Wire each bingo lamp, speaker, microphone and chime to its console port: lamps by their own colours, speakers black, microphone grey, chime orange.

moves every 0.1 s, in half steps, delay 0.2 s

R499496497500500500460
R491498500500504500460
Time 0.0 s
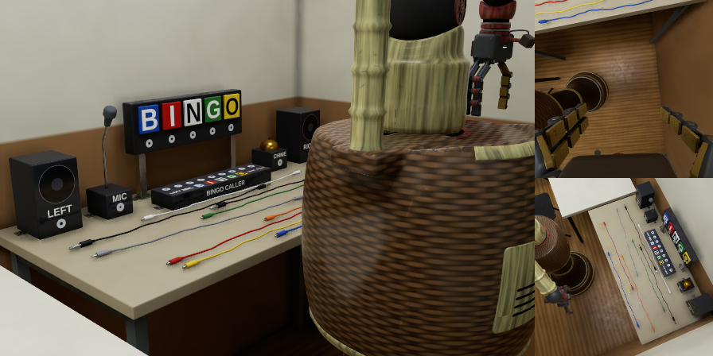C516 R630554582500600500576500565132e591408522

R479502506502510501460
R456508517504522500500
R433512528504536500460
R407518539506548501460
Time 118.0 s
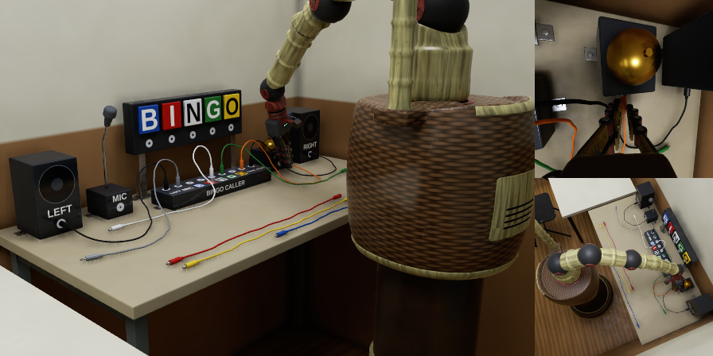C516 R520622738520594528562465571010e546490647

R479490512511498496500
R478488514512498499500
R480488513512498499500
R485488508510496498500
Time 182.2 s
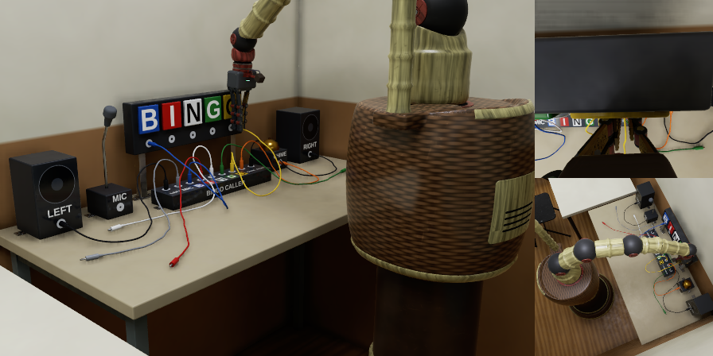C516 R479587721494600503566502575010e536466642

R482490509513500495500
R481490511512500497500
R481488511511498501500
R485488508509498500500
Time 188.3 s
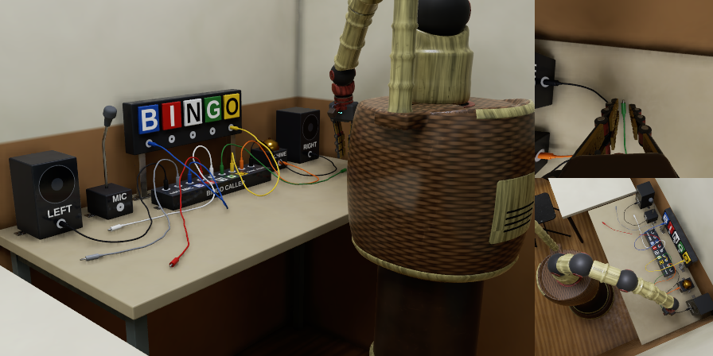C516 R571614739509599512583499444020e577473655

hold
hold
hold
R493506488498500504497
R486520478496500505500
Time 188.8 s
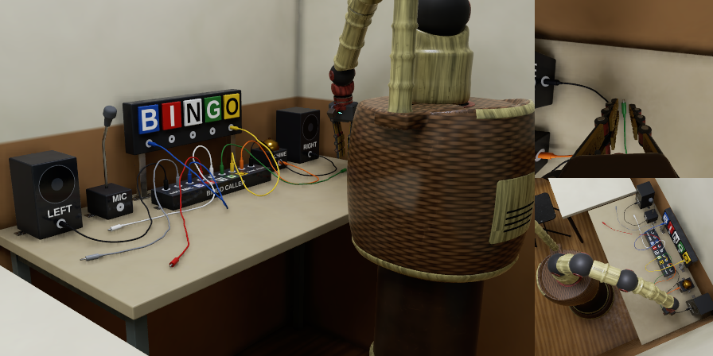C516 R571614739509599512583499445020e577473655

R483536472493500505500
R483544472493500505500
R488544479494500504500
R495538491
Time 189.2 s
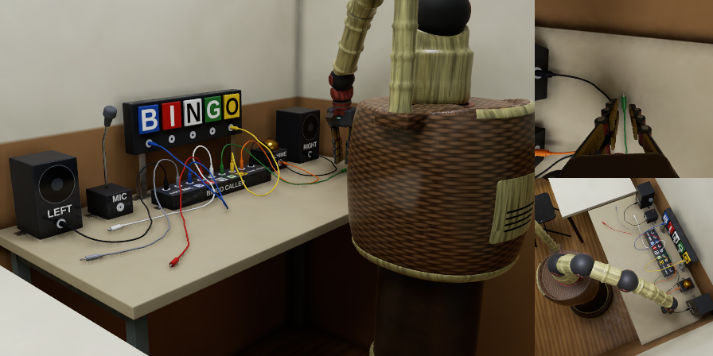C516 R568620735506599509583500444020e577475655

R499526497
R500516496
R502508496502500501483
hold
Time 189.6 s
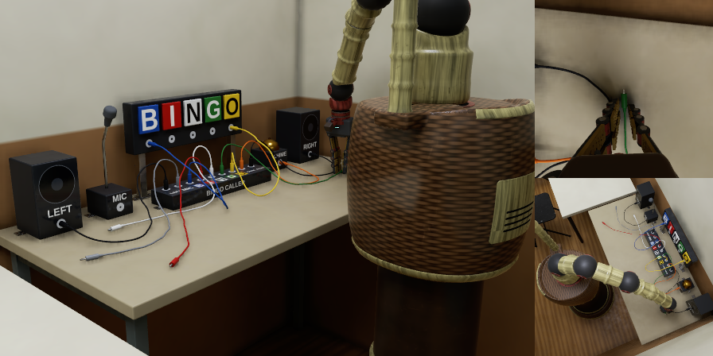C516 R567627733505600507583500445017e576481657

hold
hold
hold
hold
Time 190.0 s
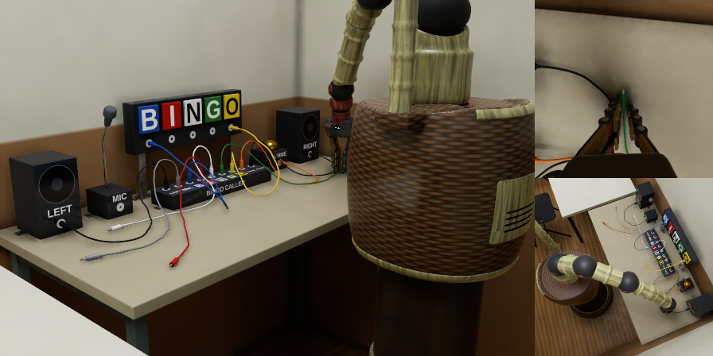C516 R566627734504600507583501444011e576482657

hold
hold
R504498493
R504486493
R498466490499498497500
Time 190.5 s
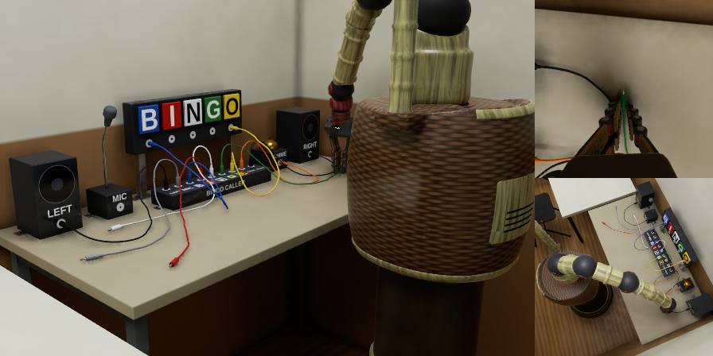C516 R566627734504600507583501444010e576482657

R487444489501494498500
R471428477500486500500
R455422465500478500500
R435422455498468499500
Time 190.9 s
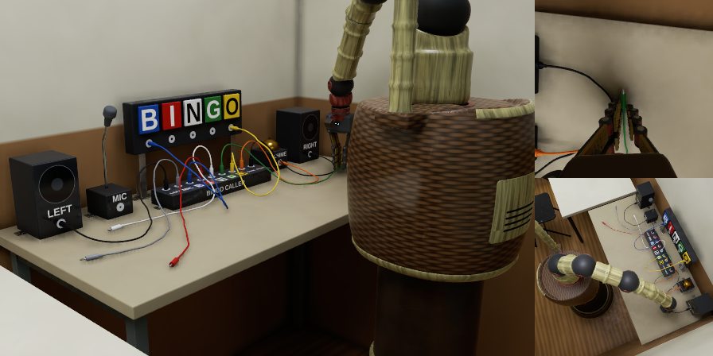C516 R566622733505600507584500446010e576476655

R418428445498460499500
R408430437497454501500
R404430433497452501500
R402430432497450501500
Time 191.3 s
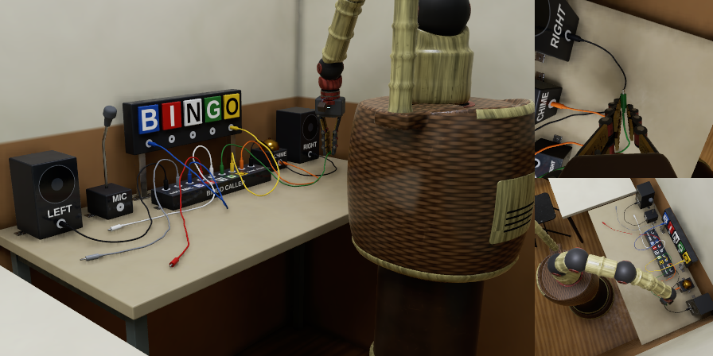C516 R553607724503600509594500465010e570461648

R402430432497450501500
R401432434497450501500
R400434436499450502500
R395444442499450502500
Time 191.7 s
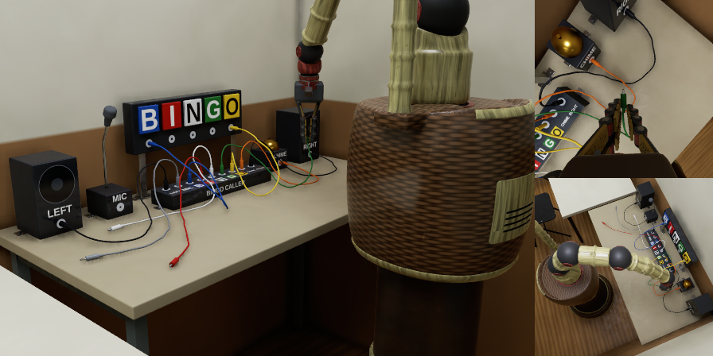C516 R533593710500600508600500500010e561448637

R389456453497450501500
R382474467497452501500
R375488483499452502500
R374504494499452502500
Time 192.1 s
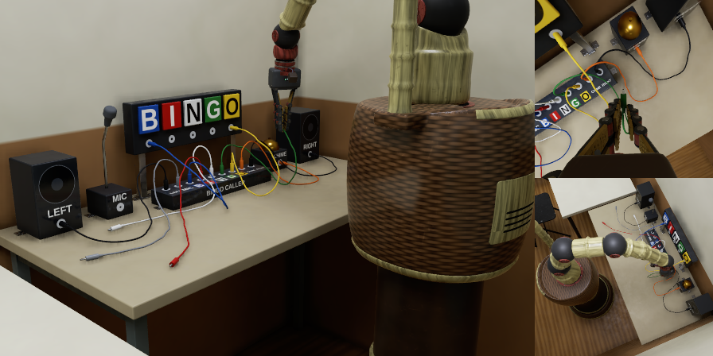C516 R512582699497600508594500535010e553440628

R377510502499454502500
R389514508499462502500
R405514516501472503500
R430512520501482503500
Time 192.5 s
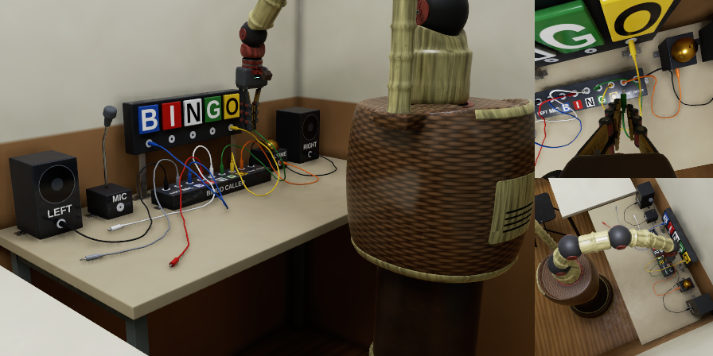C516 R486583697496600505577500564010e540447628

R454510522501490503500
R475506519501496503500
R487502514
hold
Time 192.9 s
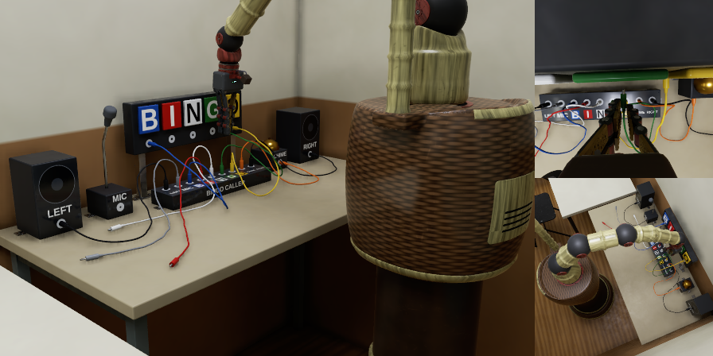C516 R470586700495600504567500575010e531457631

hold
hold
hold
hold
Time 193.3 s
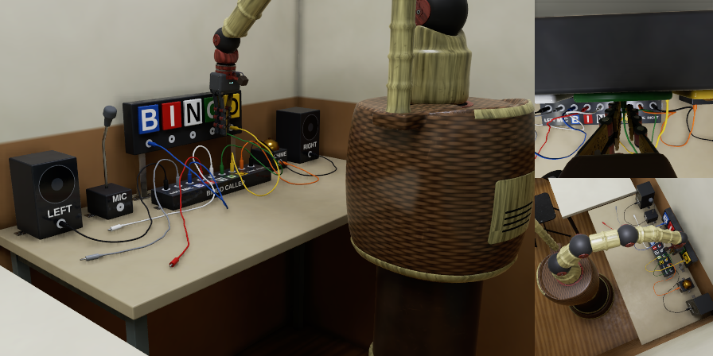C516 R467587702494600504566501575010e530459632

hold
R505496503
hold
R506498501
R504498500
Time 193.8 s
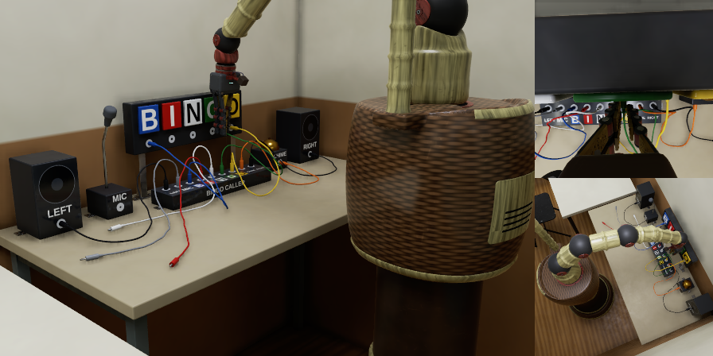C516 R467587702494600504566501575010e530459632

hold
hold
R499496502
R496498505
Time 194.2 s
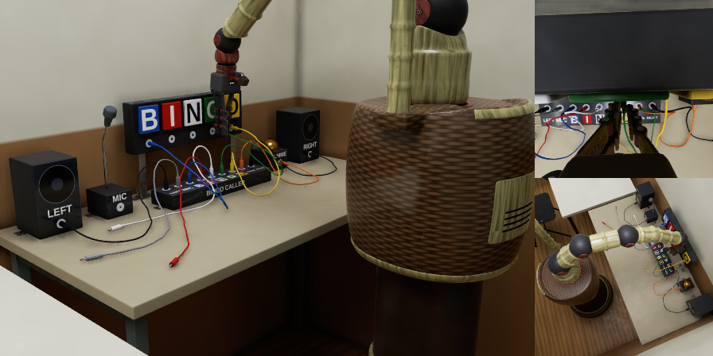C516 R468587703494600504566501575010e530459633

R492498507
R491498509
R491494509505500498500
R492494507509500495500
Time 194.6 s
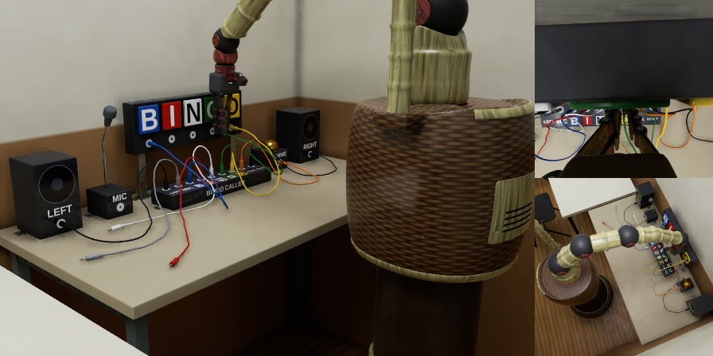C516 R467587704494600504566501575010e529461633

R488492510512500495500
R484490514512500495500
R483490516511500496500
R483490516511500501500
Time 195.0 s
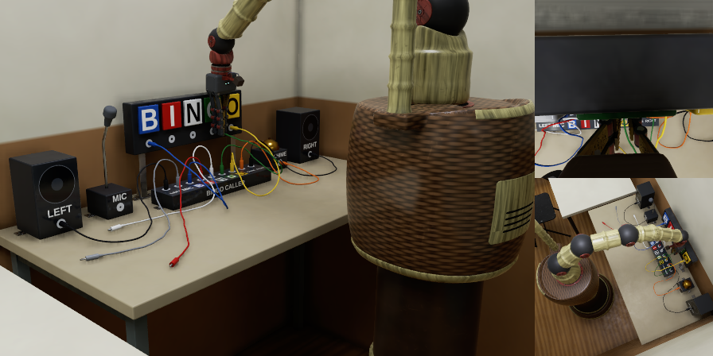C516 R465587705497600508566495575010e527462633

R487490514511498501500
R488490510511498501500
R488490510508500502500
hold
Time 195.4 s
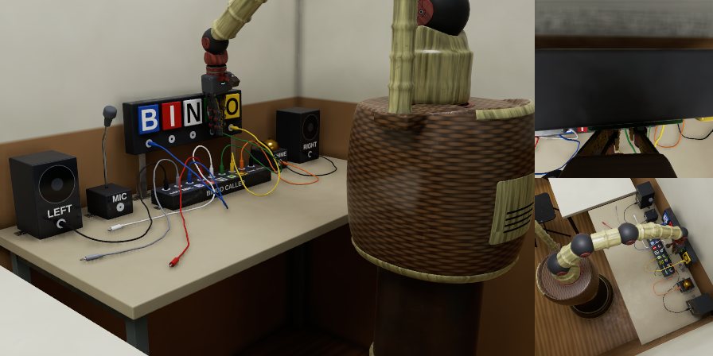C516 R464587706501599513565489575010e525464631

hold
R494492508503500504500
R498492504502500501500
R502494501500500500500
R505496498500500500500
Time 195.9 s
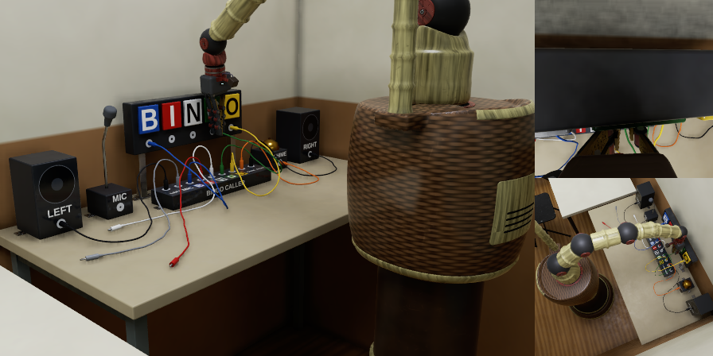C516 R464587705503599515565487575010e524464631

R505496498500500500500
hold
hold
R505498498500500500510
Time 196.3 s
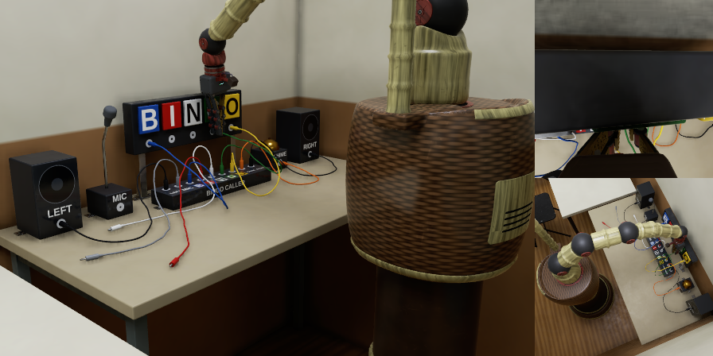C516 R464587705504599515565487575010e524463631

hold
hold
hold
hold
hold
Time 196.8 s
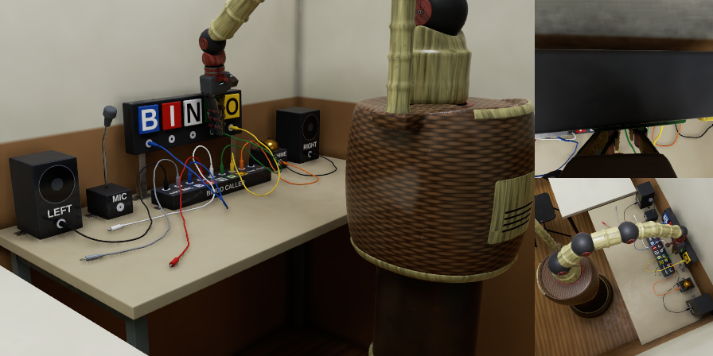C516 R464587705504599515565487575011e524463630

R503494499
hold
hold
hold
R504490497
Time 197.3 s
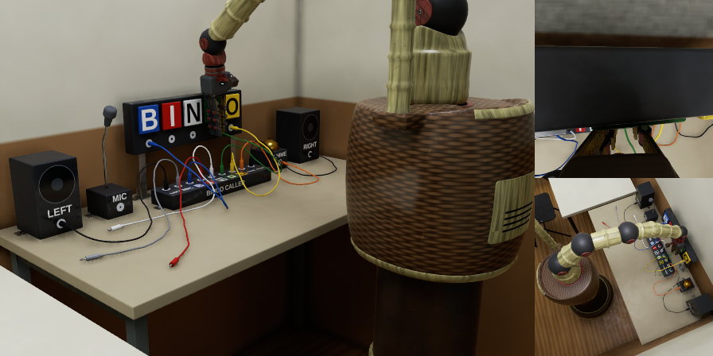C516 R464587705504599514565486575020e524463630

R508480493
R519470480500494500500
R532462467499488502500
R548458448497480501500
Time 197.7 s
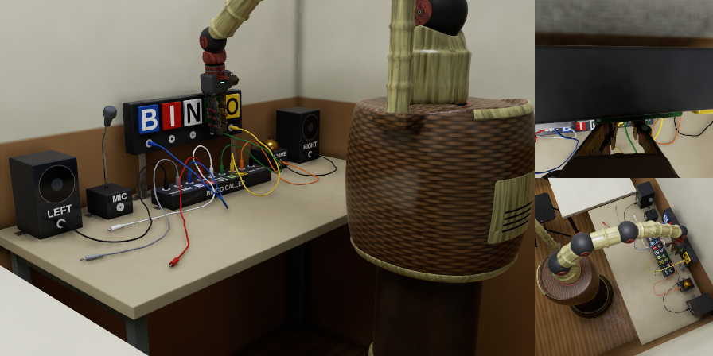C516 R465585704504599515565486575020e525461630

R558458431497472501500
R555470411496464500500
R544486397496460500500
R522502386494458499500
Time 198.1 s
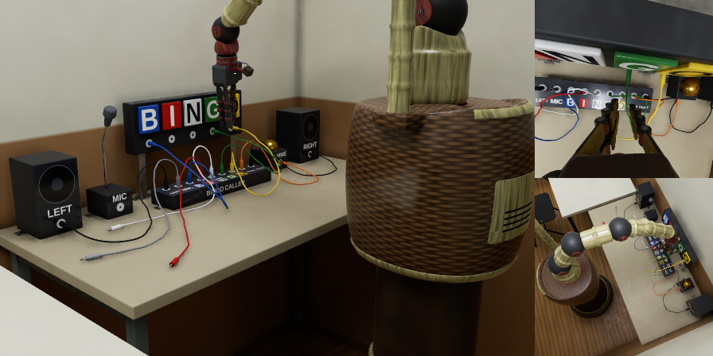C516 R473578695501599514554487583020e532447623

R502514381494456499500
R483520374494456499500
R476524371496456500500
R474524370495456502500
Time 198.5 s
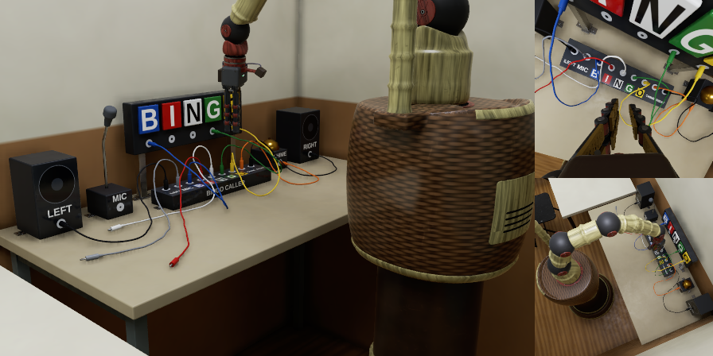C516 R477579669496599511523490597020e536436612

R477524369493456501500
R475524368493456501500
R474524370495456502500
R474526370495456502500
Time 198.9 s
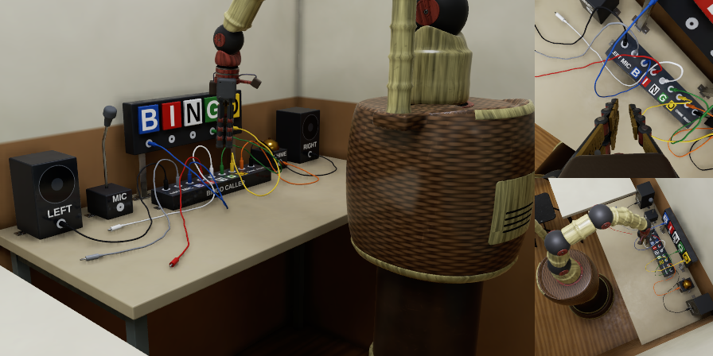C516 R472584641494600506492493599020e533434602

R474526370493456501500
R473524369492456503500
R473524369494456504500
R473524369494456504500
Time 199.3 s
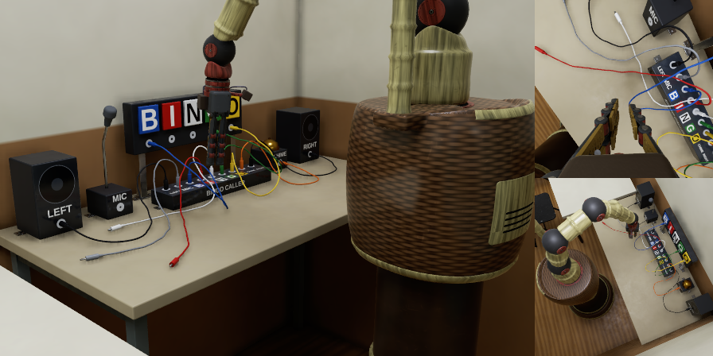C516 R466590614492600501461496592020e528435591

R474524367495456502500
R473524369493456501500
R473524369493456501500
R474526370492456503500
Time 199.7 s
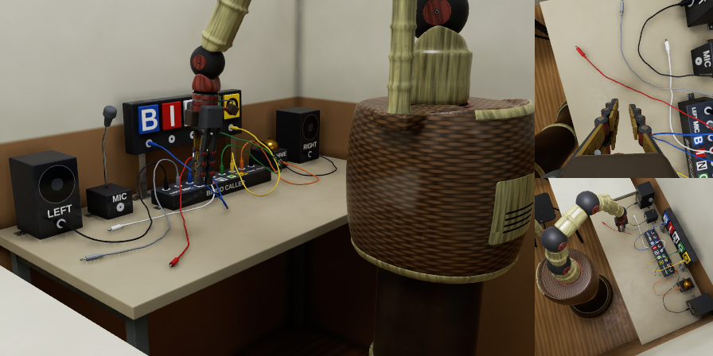C516 R461596587492600496434498575020e522438579

R474526370494456504500
R476534375495456502500
R475540383495458502500
R481546402493464501500
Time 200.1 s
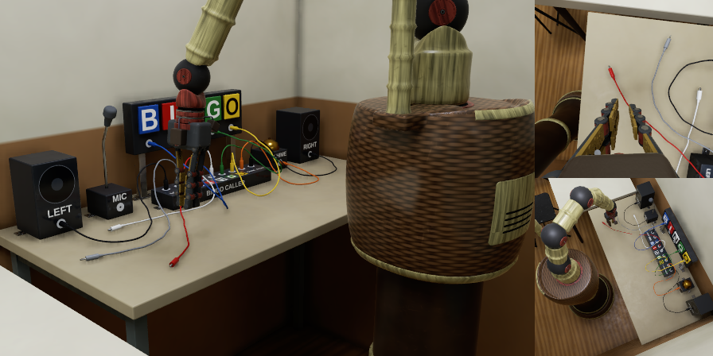C516 R455602560494599490414500551020e516443566

R484542423494470504500
R491532449495478502500
R495520469496486503500
R498510486
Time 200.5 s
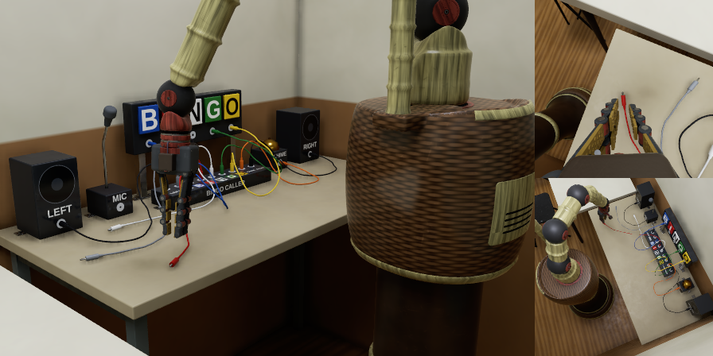C516 R451612541496599486404501528020e510453556

hold
hold
hold
R500496500500500500500
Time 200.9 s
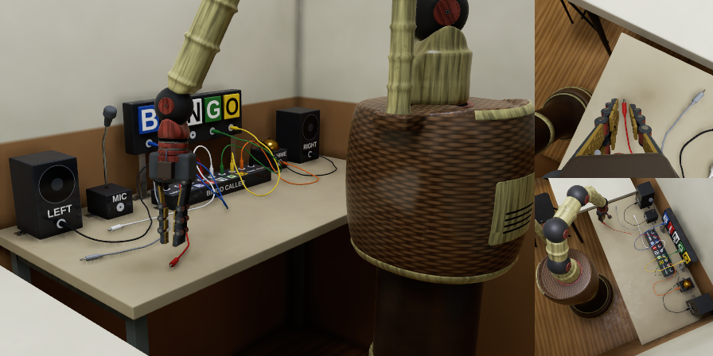C516 R451614539496599485403500524020e509456554

R502498501
R505508509503500499500
R508520520507500499500
R510536529510500498500
R509544531510500498500
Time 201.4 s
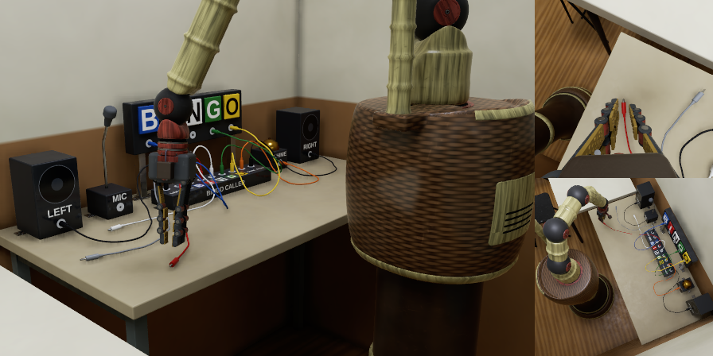C516 R451615539497599485403500524020e509457554

R507544521
R504536506
R504526500
R503516499
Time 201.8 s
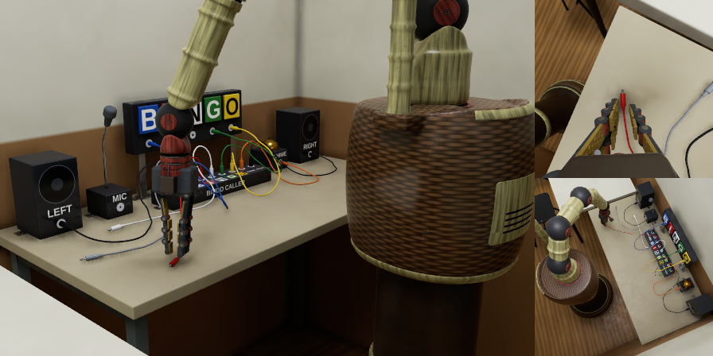C516 R452624545498600491403501524020e505463555

R502508501502500501480
hold
R503508499499500502500
hold
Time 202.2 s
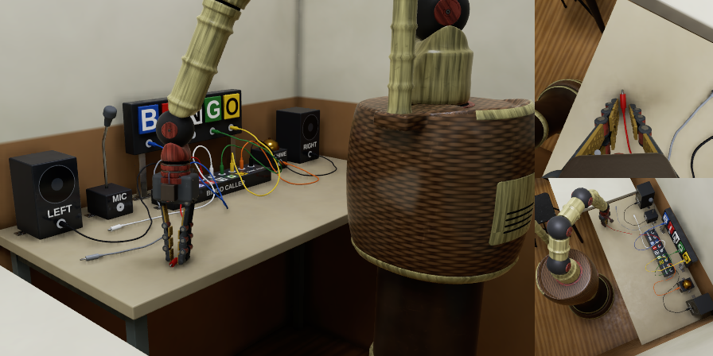C516 R452627545499600491403501525020e504466554

hold
hold
hold
R499506502
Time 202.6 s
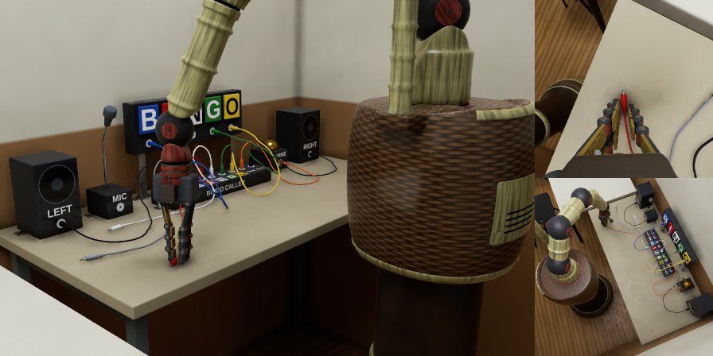C516 R453627545500600492403502525011e504466554

hold
hold
R502498501
R501486503
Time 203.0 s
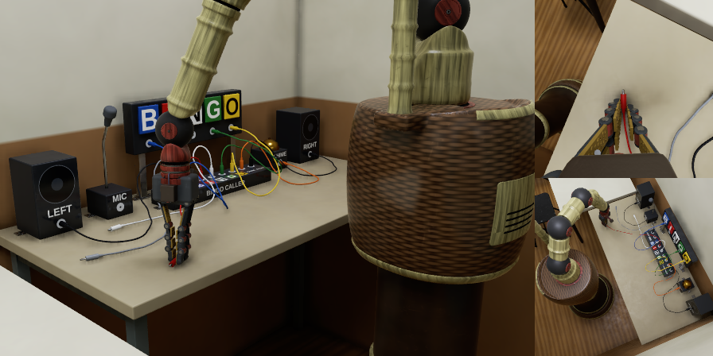C516 R452627545499600492403501525010e504466554

R502468505499502502500
R504446515500508500500
R504430533500518500500
R503426557500528500500
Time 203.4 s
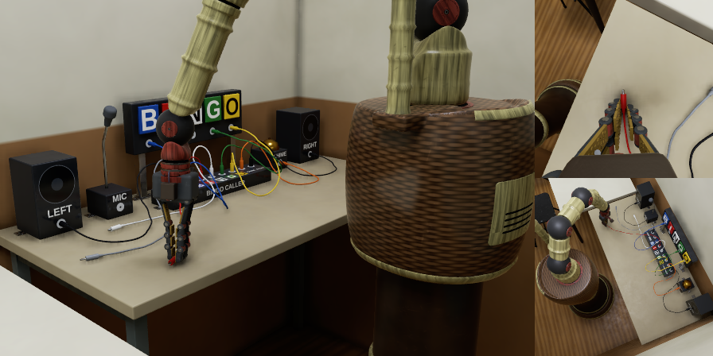C516 R452625546498600491403500525010e505464555

R502430583501540498500
R501438603499550497500
R499442615499558497500
R500442623501562498500
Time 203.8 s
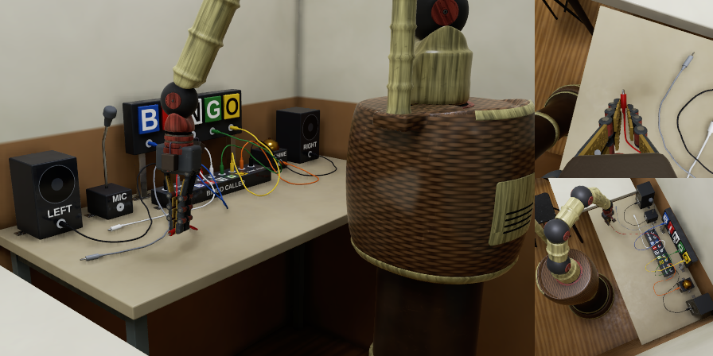C516 R452611557496600492410500543010e510452562

R502442623503562499500
R502442623503562499500
R500442623501562498500
R500442624501562498500
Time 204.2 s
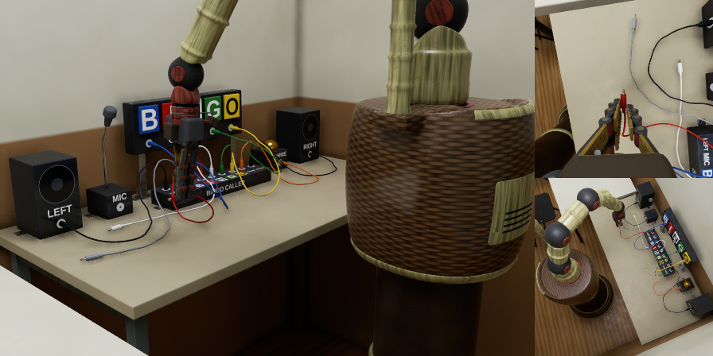C516 R451600582494600493436501577010e515444575

R500444624503562499500
R500444624503562499500
R497452625501562498500
R497464625501562498500
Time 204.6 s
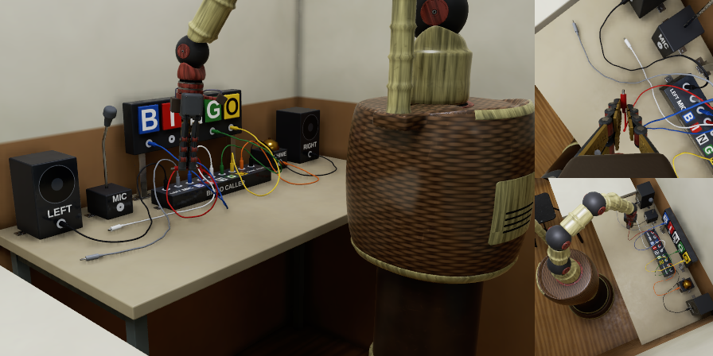C516 R451590604492600496470502595010e520438587

R493480628503562499500
R490492631503562499500
R488504630501560498500
R483510625502556501500
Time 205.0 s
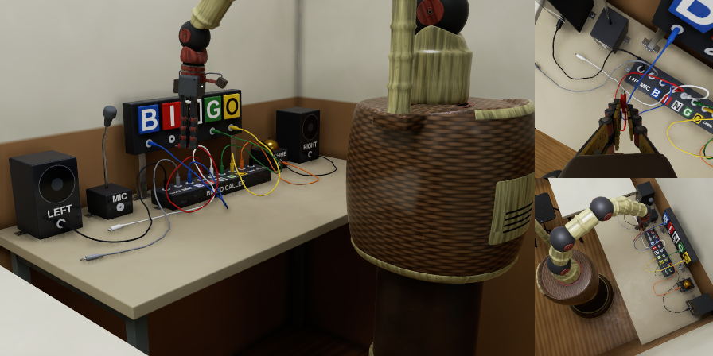C516 R450582630492600499515502599010e522438598

R480514610502546501500
R477514593502536501500
R474512567502524501500
R475510546504512502500
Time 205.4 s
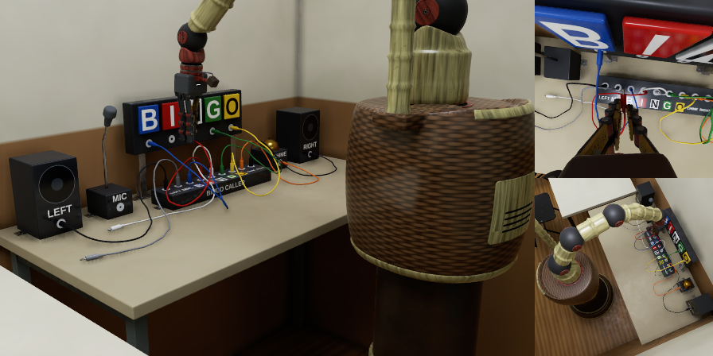C516 R446583657494600502554502584010e518448611

R481506524504504502500
R489502513
R496500505
hold
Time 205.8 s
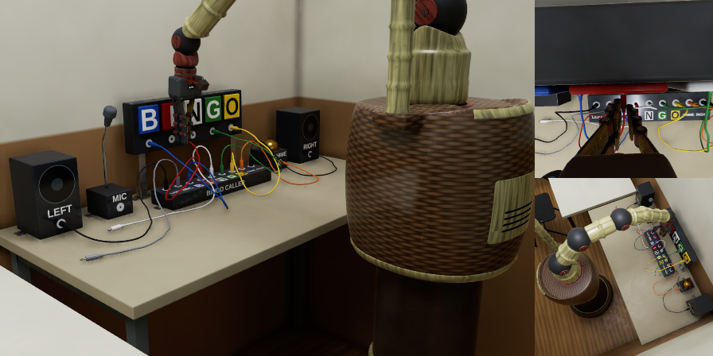C516 R440587671494600504566501575010e515456616

hold
hold
hold
hold
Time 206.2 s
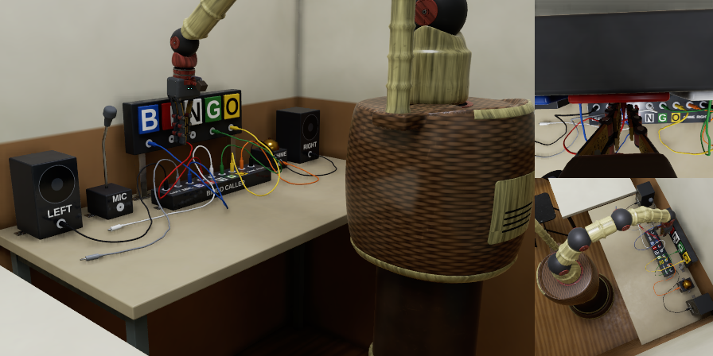C516 R439587671494600504566501575010e515457617

hold
hold
hold
hold
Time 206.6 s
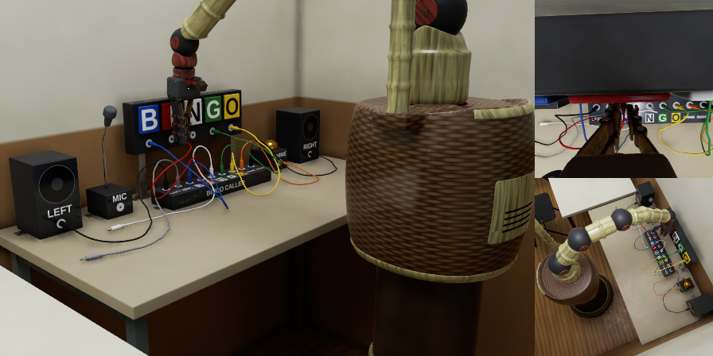C516 R439587671494600504566501575010e515457617

R499494502
R496494505
R492496507
R492498507501500498500
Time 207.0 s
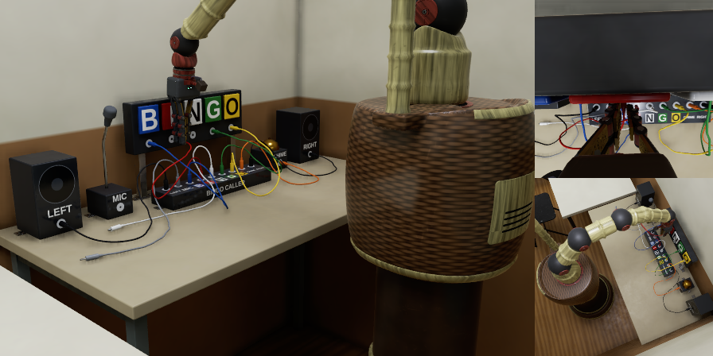C516 R439587671494600504566501575010e514458617

R491496509504500497500
R491492509509500495500
R490492511512500495500
R488490512512500497500
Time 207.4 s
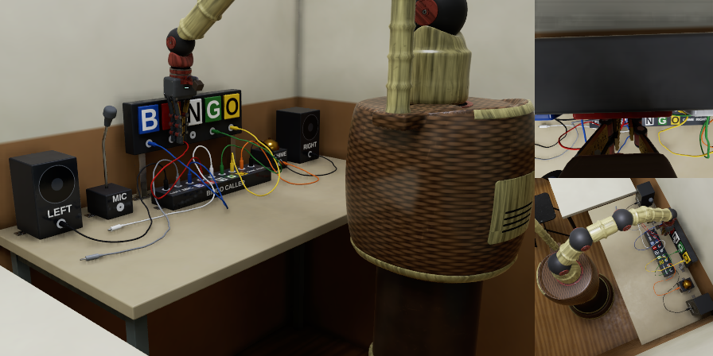C516 R437587673495600505566499575010e513460618

R484490514512500499500
R483488516511500501500
R487488514509498500500
R489488513509498500500
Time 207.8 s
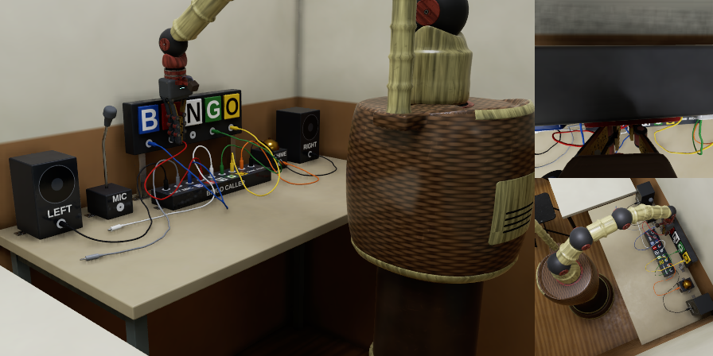C516 R436587674500599511566492575010e510462616

hold
hold
hold
hold
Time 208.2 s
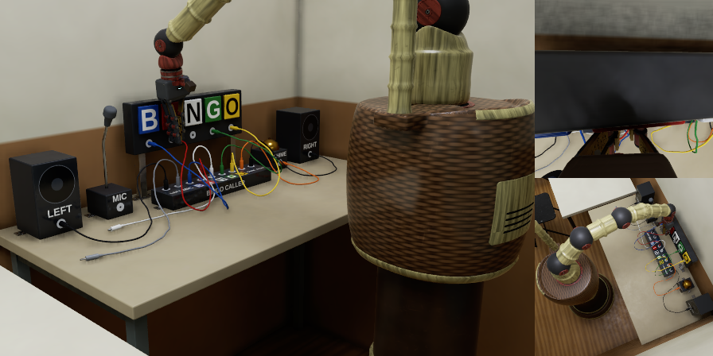C516 R435587674504599514565487575010e509464615

hold
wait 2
R494490508503500504500
R499494502502502501500
R501496498
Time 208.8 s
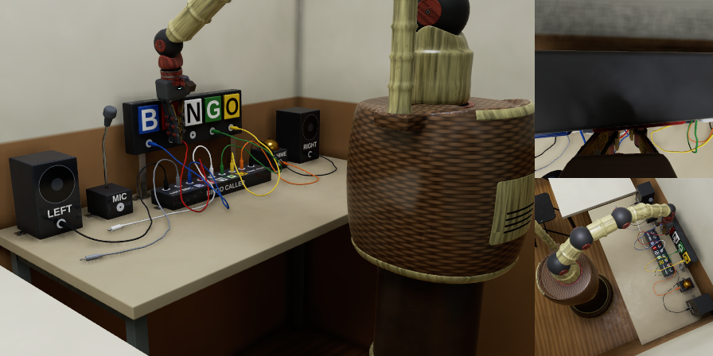C516 R435587674503599514565487575010e508464615

R504496495500500500500
hold
hold
R504496495500500500510
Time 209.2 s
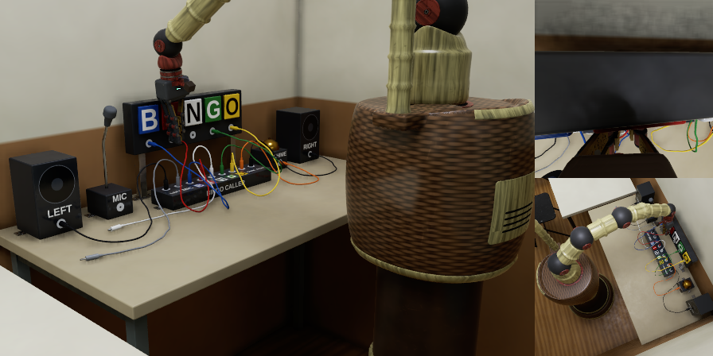C516 R435587674504599515565486575010e508463615

hold
hold
hold
hold
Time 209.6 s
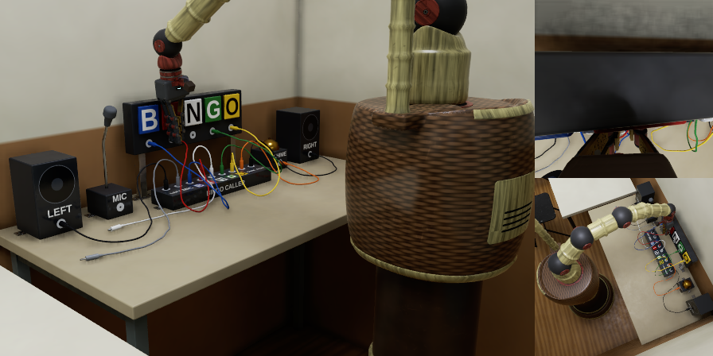C516 R435587674504599515565486574010e509463614

R504496500
hold
hold
hold
